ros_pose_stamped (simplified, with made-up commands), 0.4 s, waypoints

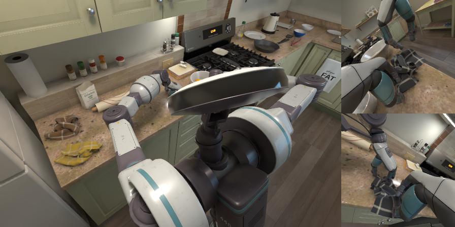R 564 -454 1014, -1 0 -100, 96 -26 -1, 34, tips 21 31 153, 29 85 154, 6 85 155. L 694 -374 941, 1 -1 -100, 18 98 -1, 34, tips 21 -31 154, 30 -85 155, 6 -85 154. Base. Camera -66 287 1796, 55 -45 -71, -60 -80 4
right_pose: {position: {x: 0.5640, y: -0.4543, z: 1.0138}, orientation: {x: -0.795, y: -0.607, z: 0.005, w: 0.001}}
right_gripper: {position: 0.0338}
right_thumb: {thumb_x: 0.0215, thumb_y: 0.0306, thumb_z: 0.1533}
right_index: {index_x: 0.0295, index_y: 0.0846, index_z: 0.1543}
right_middle: {middle_x: 0.0062, middle_y: 0.0850, middle_z: 0.1547}
left_pose: {position: {x: 0.6942, y: -0.3741, z: 0.9406}, orientation: {x: 0.091, y: 0.996, z: -0.005, w: 0.004}}
left_gripper: {position: 0.0336}
left_thumb: {thumb_x: 0.0211, thumb_y: -0.0307, thumb_z: 0.1535}
left_index: {index_x: 0.0297, index_y: -0.0845, index_z: 0.1547}
left_middle: {middle_x: 0.0060, middle_y: -0.0850, middle_z: 0.1544}
base: {forward: 0.0000, left: 0.0000, turn_left: 0.000}

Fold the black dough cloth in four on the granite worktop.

right_pose: {position: {x: 0.5641, y: -0.4544, z: 1.0136}, orientation: {x: -0.795, y: -0.607, z: 0.005, w: 0.001}}
right_gripper: {position: 0.0339}
right_thumb: {thumb_x: 0.0214, thumb_y: 0.0307, thumb_z: 0.1533}
right_index: {index_x: 0.0294, index_y: 0.0855, index_z: 0.1547}
right_middle: {middle_x: 0.0062, middle_y: 0.0849, middle_z: 0.1547}
left_pose: {position: {x: 0.6943, y: -0.3741, z: 0.9338}, orientation: {x: 0.091, y: 0.996, z: -0.005, w: 0.004}}
left_thumb: {thumb_x: 0.0213, thumb_y: -0.0307, thumb_z: 0.1535}
left_index: {index_x: 0.0296, index_y: -0.0843, index_z: 0.1547}
base: {forward: 0.0000, left: -0.0001, turn_left: 0.000}
